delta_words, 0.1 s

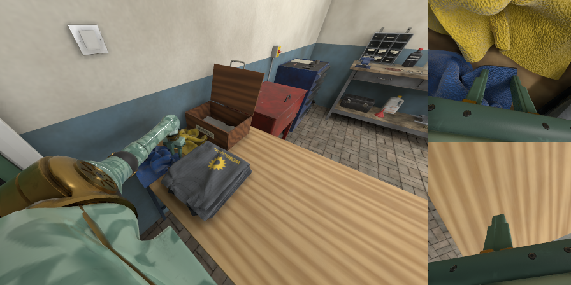R 401 415 -50, 16 96 21, 65 -26 71, 0. L -213 572 578, -2 100 0, 95 2 -32, 38. Base. Head 42 40. Camera 1390, 0 64 77, 100 0 0

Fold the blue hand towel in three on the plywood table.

R right 0 L down 4 near 1 tipaway 0 B500500500
